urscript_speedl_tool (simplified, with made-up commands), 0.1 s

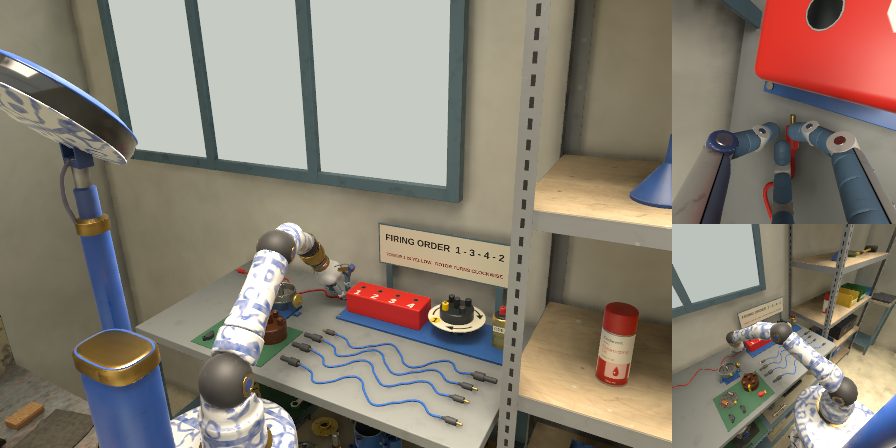R -18 848 1591, 43 84 33, -66 54 -52, 11, tips 0 -14 147, 11 7 146, -12 5 146. Base. Camera 879, -2 36 93, 100 5 0

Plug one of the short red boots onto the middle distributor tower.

speedl(in_tool([-0.003, 0.004, 0.003, 0.13, -0.31, -0.54]), a=5)
rq_move(226)
set_thumb([0.000, 0.000, 0.000])
set_index([0.000, 0.000, 0.000])
set_middle([0.000, 0.000, 0.000])
set_base([0.000, 0.000, 0.00])
